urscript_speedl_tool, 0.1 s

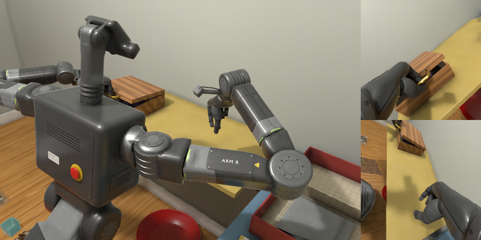R 134 569 899, 2 100 -8, -21 8 97, 17, tips 15 24 124, 15 70 125, 7 43 74, -10 40 66, -21 39 59. L -287 640 1223, 33 93 14, -75 36 -55, 0, tips 15 -41 124, 19 -50 125, 6 -45 63, -10 -43 56, -22 -42 51. Base. Camera 733, 2 52 85, 100 -3 0

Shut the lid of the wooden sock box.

speedl(in_tool([0.000, 0.000, 0.000, 0.00, 0.00, 0.00]), a=5) # right
rq_move(209) # right
set_thumb([0.000, 0.000, 0.000]) # right
set_index([0.000, 0.000, 0.000]) # right
set_middle([0.000, 0.000, 0.000]) # right
set_ring([0.000, 0.000, 0.000]) # right
set_little([0.000, 0.000, 0.000]) # right
speedl(in_tool([-0.002, 0.019, 0.031, -0.03, 0.00, 0.03]), a=5) # left
rq_move(255) # left
set_thumb([0.000, 0.000, 0.000]) # left
set_index([0.000, 0.000, 0.000]) # left
set_middle([0.000, 0.000, 0.000]) # left
set_ring([0.000, 0.000, 0.000]) # left
set_little([0.000, 0.000, 0.000]) # left
set_base([0.000, 0.000, 0.00])
